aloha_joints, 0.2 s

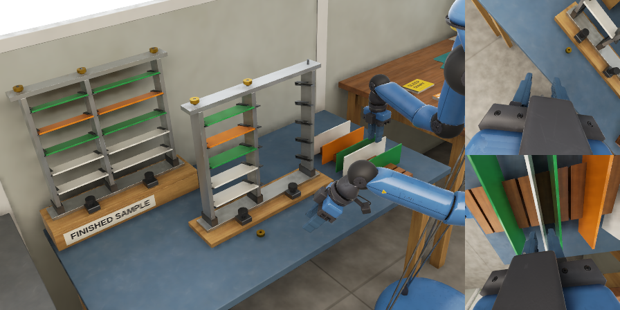R joints 39 0 101 0 -101 -99, 355 -437 117, 0 1 -100, 87 -50 -1, 24. L joints 3 -24 129 0 -69 7, 413 232 204, 59 3 -81, 15 -99 7, 42. Torso joints 679. Base. Camera 117 1239 1074, 39 -76 -52, -90 -42 -7
[0.050, -0.419, 2.257, -0.001, -1.209, 0.123, 0.45, 0.679, -0.005, 1.755, 0.002, -1.757, -1.728, 0.26, 0.679, 0.000, 0.000, 0.000]

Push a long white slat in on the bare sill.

[0.050, -0.419, 2.257, -0.001, -1.209, 0.123, 0.45, 0.677, -0.007, 1.727, 0.002, -1.727, -1.726, 0.26, 0.679, 0.000, 0.000, 0.000]
